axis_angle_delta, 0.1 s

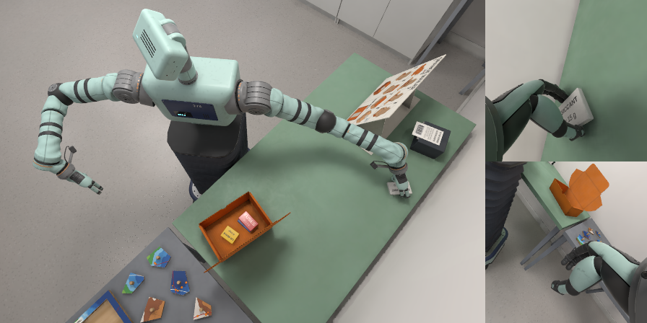R 390 -369 126, 0 0 -100, 42 91 0, 33, tips 12 17 104, 18 62 105, 3 62 105. L 192 857 13, -12 29 -95, -90 -44 -2, 57, tips 12 -5 104, 17 -72 105, 4 -77 105. Base. Camera 657 312 1143, -40 -10 -91, -15 99 -4

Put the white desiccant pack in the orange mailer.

right position: 0.0 0.0 0.0; thumb: -0.1 0.0 -0.1; index: 0.0 0.1 0.0
left position: -0.1 0.0 0.1; rotation: -0.71 0.69 0.13 0.2; gripper: 5.1; thumb: 0.1 -0.6 0.0; index: 0.0 0.3 0.0; middle: 0.0 0.2 0.0
base: 0.0 0.0 0.0
